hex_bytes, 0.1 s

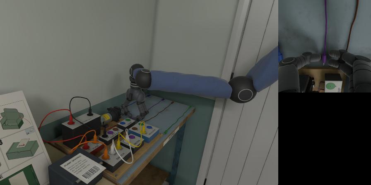R 8 475 926, 0 100 0, 82 0 -57, 21, tips 0 -22 159, 15 21 160, -15 21 160. Base. Camera 1304, 3 33 94, 100 -8 0

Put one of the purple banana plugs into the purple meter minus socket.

7FF7FF82A800800800DDB800800800800800800800800800800800800
